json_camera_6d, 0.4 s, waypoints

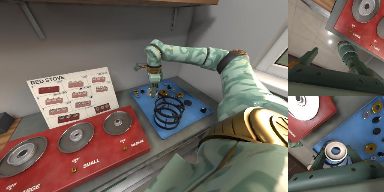R 47 -27 542, 0 77 64, -6 -64 76, 65. L -460 241 82, 0 77 64, 76 -42 50, 110. Base. Head -41 40. Camera 532, 0 -77 -64
{"right": {"position": [0.047, -0.027, 0.542], "rotation": [-0.998, 0.043, -0.048, -0.064, -0.642, 0.764], "gripper": 0.065}, "left": {"position": [-0.460, 0.241, 0.082], "rotation": [-0.652, -0.487, 0.582, 0.759, -0.418, 0.500], "gripper": 0.110}, "base": [0.000, 0.000, 0.000], "head": [-0.709, 0.697]}

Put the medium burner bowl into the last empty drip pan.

{"right": {"position": [-0.075, 0.059, 0.516], "rotation": [-0.998, 0.037, -0.054, -0.065, -0.642, 0.764], "gripper": 0.055}, "left": {"position": [-0.460, 0.241, 0.082], "rotation": [-0.651, -0.488, 0.581, 0.759, -0.418, 0.499], "gripper": 0.110}, "base": [0.000, 0.000, 0.000], "head": [-0.708, 0.697]}
